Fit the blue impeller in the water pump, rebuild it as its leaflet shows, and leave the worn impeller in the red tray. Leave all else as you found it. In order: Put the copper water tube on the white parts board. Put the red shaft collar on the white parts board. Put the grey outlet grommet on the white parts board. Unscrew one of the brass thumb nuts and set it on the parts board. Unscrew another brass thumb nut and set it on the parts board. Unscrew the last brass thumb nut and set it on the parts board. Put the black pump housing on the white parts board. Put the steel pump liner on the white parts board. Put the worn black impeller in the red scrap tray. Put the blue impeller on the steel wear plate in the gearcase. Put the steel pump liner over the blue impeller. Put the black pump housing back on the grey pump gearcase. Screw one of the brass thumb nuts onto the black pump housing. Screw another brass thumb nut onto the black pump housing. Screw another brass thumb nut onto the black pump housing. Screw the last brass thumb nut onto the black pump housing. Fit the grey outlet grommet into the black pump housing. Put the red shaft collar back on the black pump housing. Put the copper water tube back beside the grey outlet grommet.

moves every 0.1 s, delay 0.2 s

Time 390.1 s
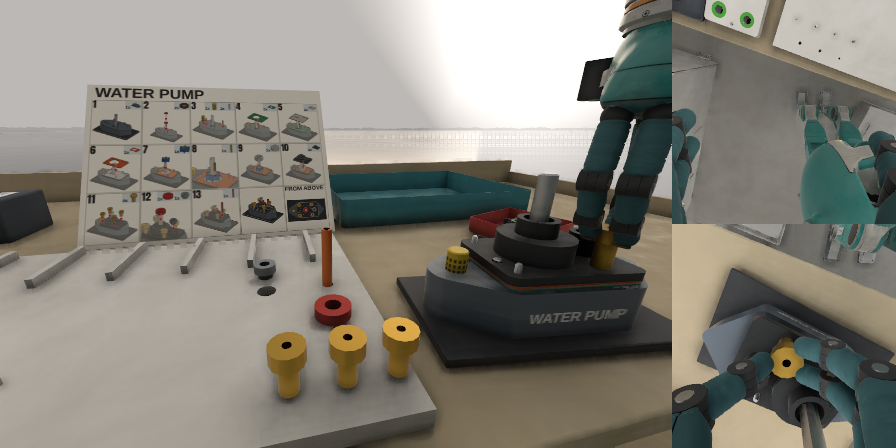C518 R560518309500600500408500461015t500484645i512516646m488516646e624440276 L410447244500600499588501548126t500575645i512426647m488426647e389423182 E471518

R500500500500512500500
hold
hold
R500500500500499499500t500511495i500492497m500492497
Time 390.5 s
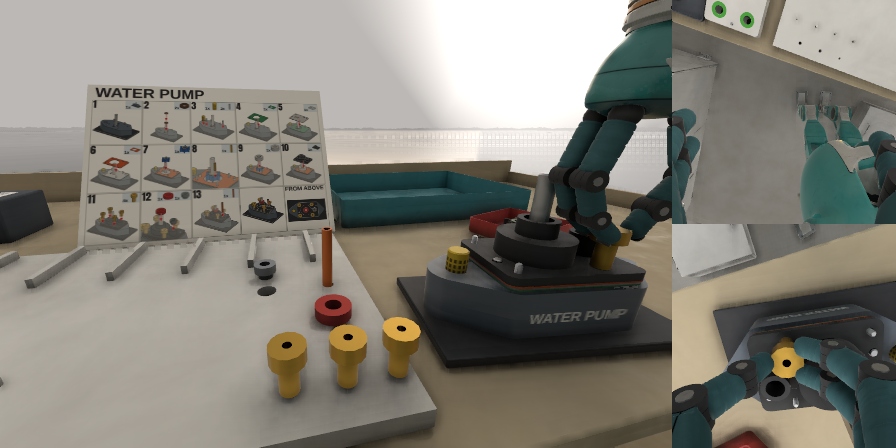C518 R560518309499600500400499501015t500484645i512516646m488516646e624439275 L410447244500600499588501548126t500575645i512426647m488426647e389423182 E471518

R500500501500496499500t500504499i500497499m500497499
R500500501500483500500t500499500i500501500m500501500
R500500501500468501500t500498500i500502500m500502500
R500500501500455500500t500498500i500502500m500503500
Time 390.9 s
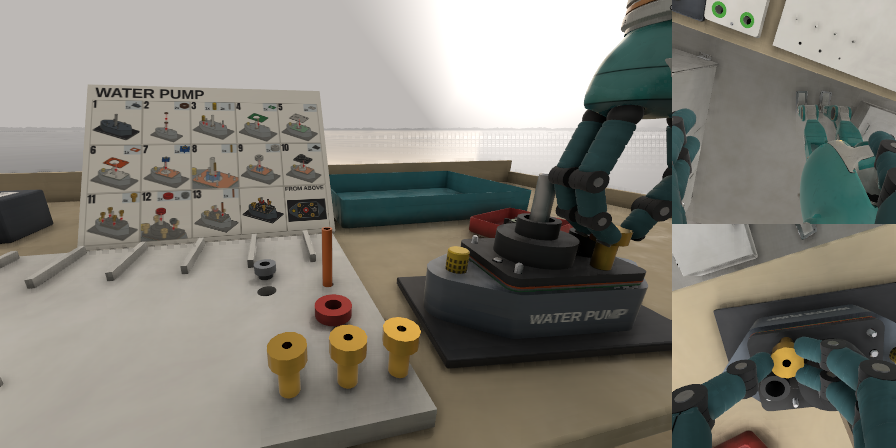C518 R560518309500600500400500499016t500483645i512516646m488516646e624440276 L410447244500600499588501548126t500575645i512426647m488426647e389423182 E471518

R499500500500447500500m500502500
R499500500499442500500
R499500501499442500500
R499500501500442501500
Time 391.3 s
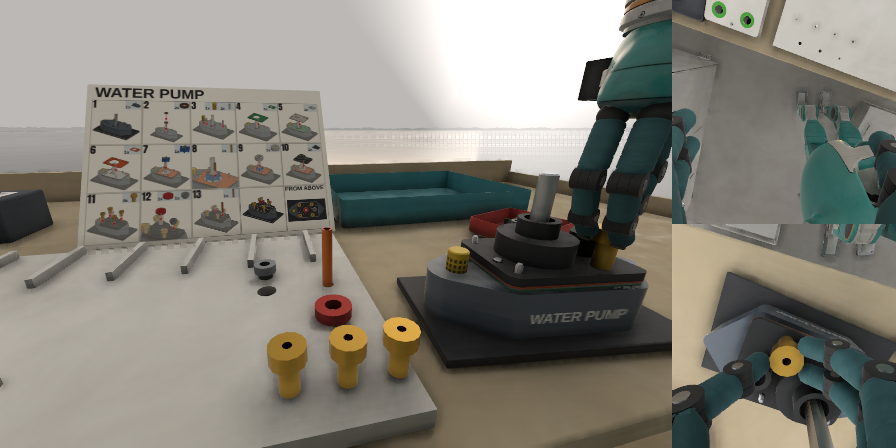C518 R560518309500600500428500431021t500480645i512519646m488519646e624440276 L410447244500600499588501548126t500575645i512426647m488426647e389423182 E471518

R499500500500442501500t500499500i500501500
R499500500500442500500
R499500500500445500500
R500500500500466500500m500501500
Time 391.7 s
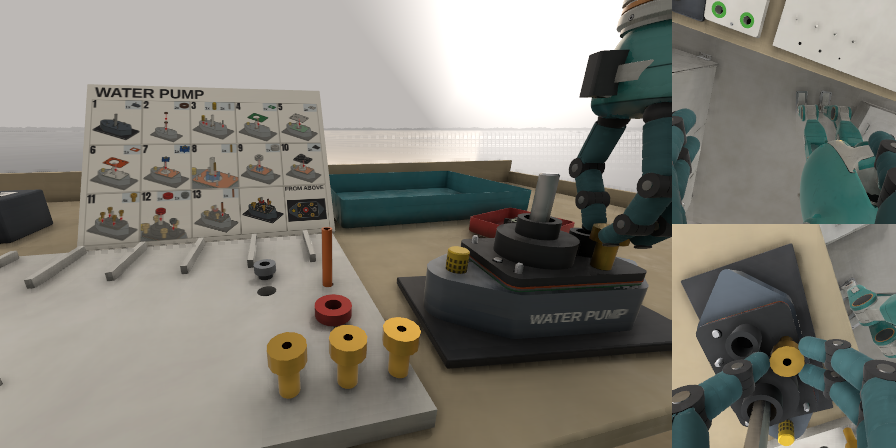C518 R559517309500600500497500400022t500480645i512519646m488519646e624441277 L410447244500600499588501548126t500575645i512426647m488426647e389423181 E471518

hold
R500500500500498500500
hold
Rt500499500
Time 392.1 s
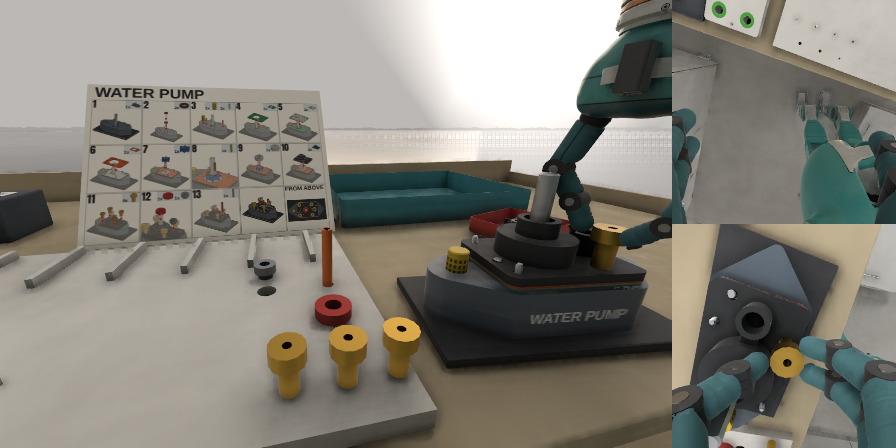C518 R559517309500600501547500412023t500480645i512520646m488520646e624441277 L410447244500600499588501548126t500575645i512426647m488426647e389423182 E471518

R500500500500501500500t500503500i500496500m500497500
R500500500500502500500t500504500i500495500
R500500500500502500500m500497500
R500500500500503500500t500502499i500498499m500499500
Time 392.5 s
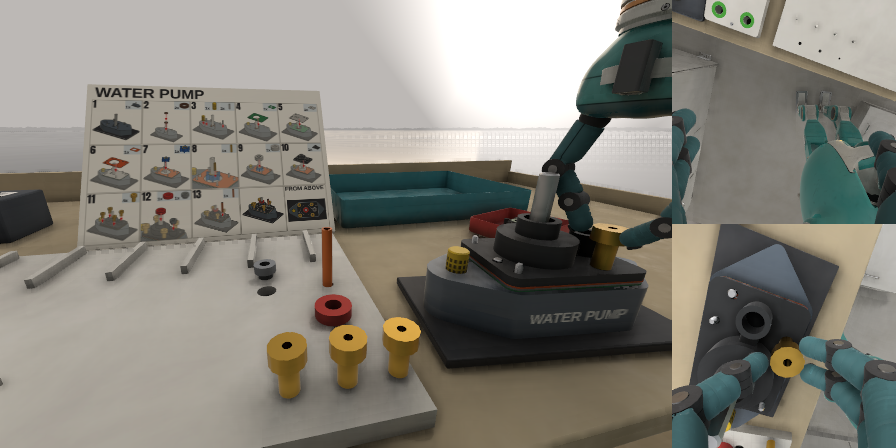C518 R559518309500600500547500412022t500480645i512519646m488519646e624441277 L410447244500600499588501548126t500575645i512426647m488426647e389423182 E471518

R500501500500505500500t500508497i500494497m500494498
R500501500500516500500t500514494i500489495m500489496
R500500500500529500500t500515494i500488496m500488496
R501499500500543500500t500515494i500488496m500488496
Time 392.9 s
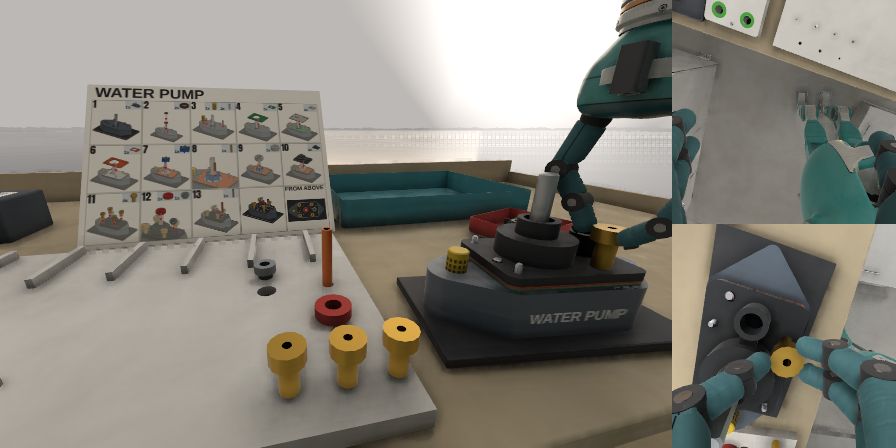C518 R559518309500600500543500410018t500482645i512517646m488518646e624441277 L410447244500600499588501548126t500575645i512426647m488426647e389423182 E471518

R501499500500553500500
R501500500500558499500
R501500500501559499500
R501500499501559499500e501501499
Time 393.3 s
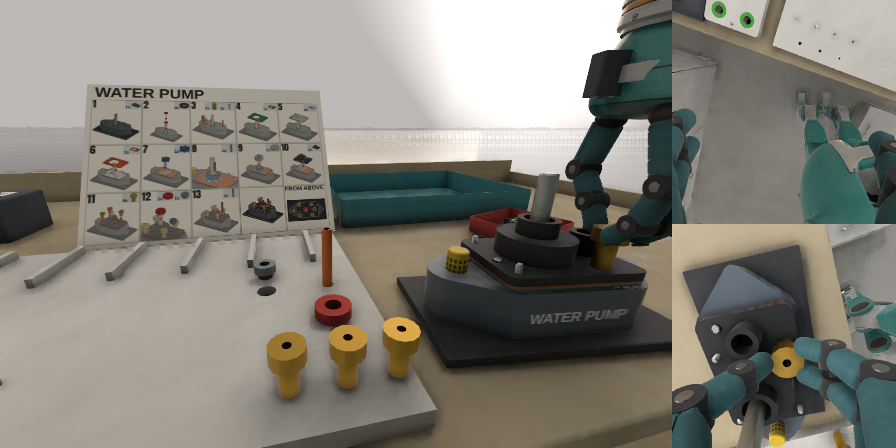C518 R559518309500600500472500404015t500484645i512516646m488517646e624440276 L410447244500600499588501548126t500575645i512426647m488426647e389423181 E471518

R500500499500558500500
R500500499500558500500
R500500499501555500500
R500500499500533500500
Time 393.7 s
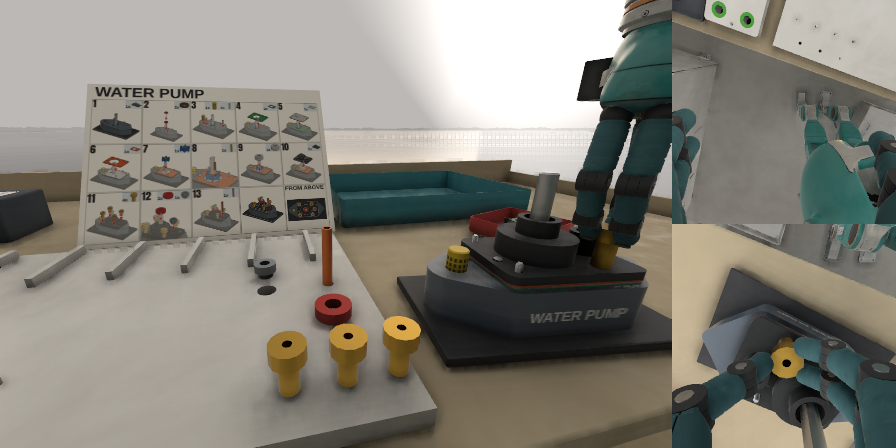C518 R560518309500600500408500461015t500484645i512515646m488516646e624440276 L410447244500600499588501548126t500575645i512426647m488426647e389423182 E471518

R500500500500512500500
hold
hold
R500500500500498500500t500511495i500492497m500492497
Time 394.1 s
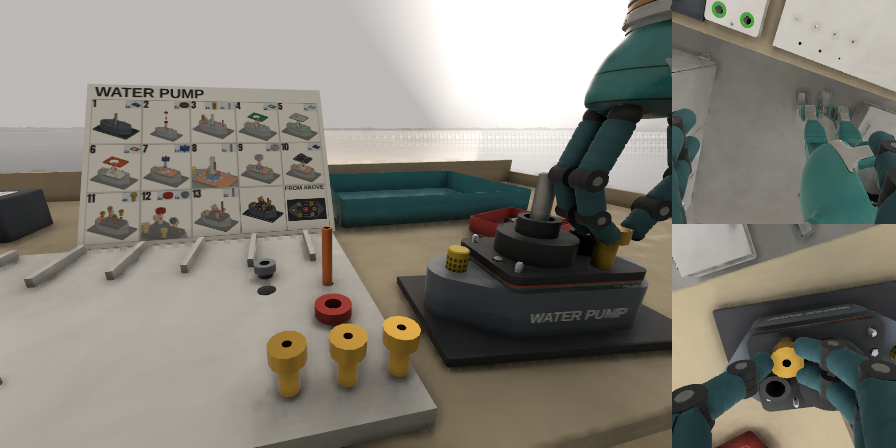C518 R560518309500600500400500502015t500484645i512515646m488516646e624439276 L410447244500600499588501548126t500575645i512426647m488426647e389423182 E471518

R500500500500495500500t500504499i500497499m500497499
R500500500500483500500t500499500i500501500m500501500
R500500501499469500500t500498500i500502500m500502500
R500500501499455500500
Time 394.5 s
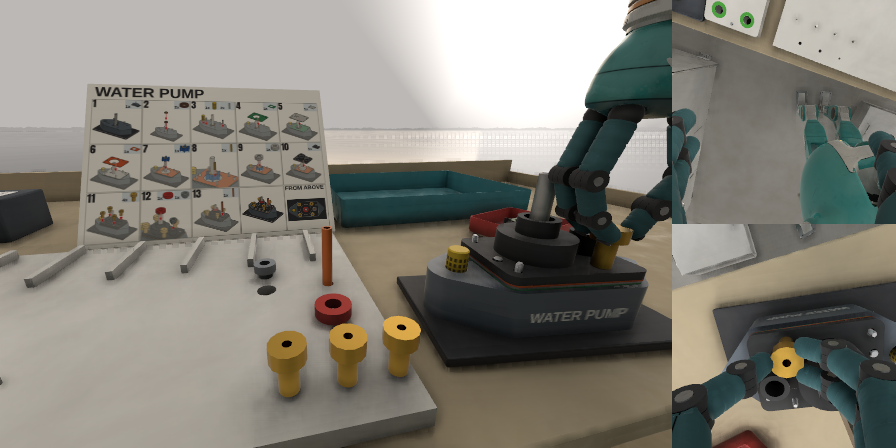C518 R560518309500600500400500498016t500483645i512516646m488517646e624439275 L410447244500600499588501548126t500575645i512426647m488426647e389423182 E471518

R499500501500446500500
R499500501500442500500
R499500501500442500500
R499500500500442501500
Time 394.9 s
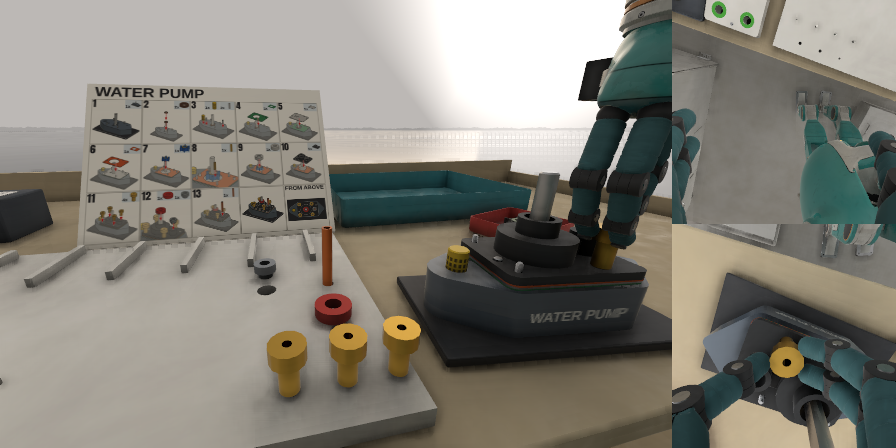C518 R560517309500600500420500439021t500481645i512519646m488518646e624440276 L410447244500600499588501548126t500575645i512426647m488426647e389423182 E471518

R499500500499442501500
R499500500500442500500
R499500500500445500500
R500500500500466500500
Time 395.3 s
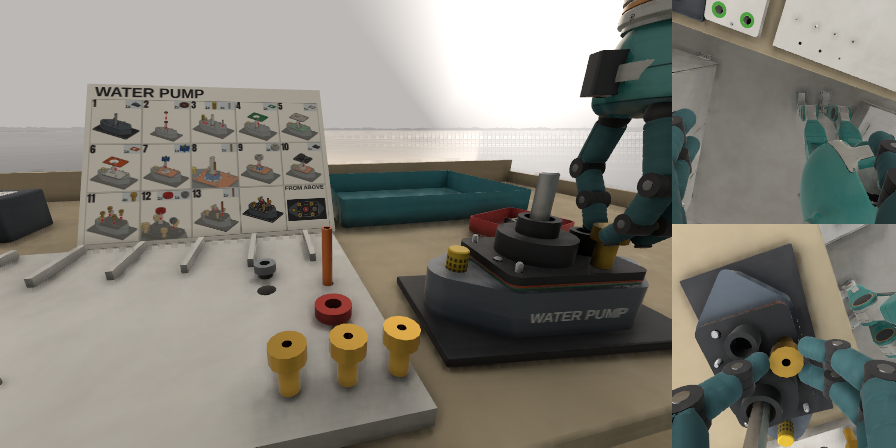C518 R559517309500600500497500400021t500481645i512519646m488519646e624441277 L410447244500600499588501548126t500575645i512426647m488426647e389423182 E471518

R500500500500488500500
hold
hold
R500500500500501500500t500503501i500501501m500497501
